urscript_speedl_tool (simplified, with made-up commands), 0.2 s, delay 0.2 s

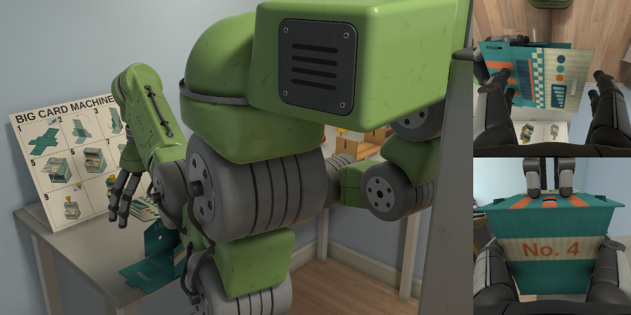R -145 545 959, -72 -2 -69, -69 0 72, 111, tips 18 -66 148, 18 61 149, -18 61 149, -18 -65 148. L -195 465 910, 0 100 0, -72 0 -70, 126, tips 18 74 147, 18 -74 147, -18 -74 146, -18 74 146. Base. Camera 1426, -1 37 93, 100 3 0

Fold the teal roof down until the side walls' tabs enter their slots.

right: speedl(in_tool([0.000, 0.000, 0.000, 0.00, 0.00, 0.00]), a=5)
right: rq_move(59)
right: set_thumb([0.000, -0.011, 0.001])
right: set_index([0.000, 0.032, 0.000])
right: set_middle([0.000, 0.032, 0.001])
right: set_ring([0.000, -0.033, 0.000])
left: speedl(in_tool([0.002, 0.000, 0.001, 0.00, 0.00, 0.00]), a=5)
left: rq_move(0)
left: set_thumb([0.000, 0.000, 0.000])
left: set_index([0.000, 0.007, -0.001])
left: set_middle([0.000, 0.007, 0.005])
left: set_ring([0.000, 0.000, 0.000])
set_base([0.000, 0.000, 0.00])
